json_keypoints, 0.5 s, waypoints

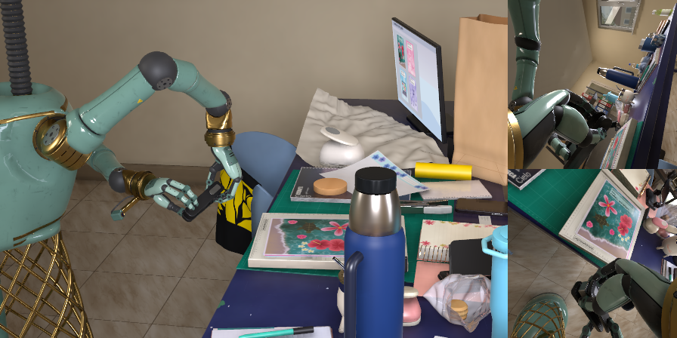R 385 -203 112, -34 44 -83, 38 -74 -55, 15, tips 13 24 104, 18 50 105, 3 52 105. L 312 -217 95, 48 -69 -55, 5 65 -76, 23, tips 13 -23 104, 17 -58 105, 3 -59 105. Camera -452 -1695 773, 50 80 -34, 84 -54 -3
{"right": {"points": [426.0, -256.0, 212.0, 378.5, -190.4, 121.7, 391.9, -216.5, 102.5], "thumb": [13.0, 23.6, 104.4], "index": [17.6, 50.3, 104.6], "middle": [3.3, 52.2, 105.1]}, "left": {"points": [254.3, -134.7, 160.8, 313.1, -203.1, 78.8, 310.9, -230.8, 111.5], "thumb": [12.9, -23.0, 103.8], "index": [17.0, -58.1, 105.0], "middle": [3.1, -58.8, 104.6]}}

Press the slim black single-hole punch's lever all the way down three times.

{"right": {"points": [425.7, -255.8, 212.1, 381.0, -195.8, 117.7, 388.7, -210.8, 106.7], "thumb": [14.2, 48.8, 95.0], "index": [17.0, 38.2, 99.8], "middle": [3.8, 40.6, 99.5]}, "left": {"points": [253.9, -139.5, 166.5, 313.6, -197.6, 72.4, 309.7, -245.9, 129.5], "thumb": [12.5, -5.3, 104.2], "index": [17.7, -73.3, 105.3], "middle": [3.1, -72.7, 105.3]}}
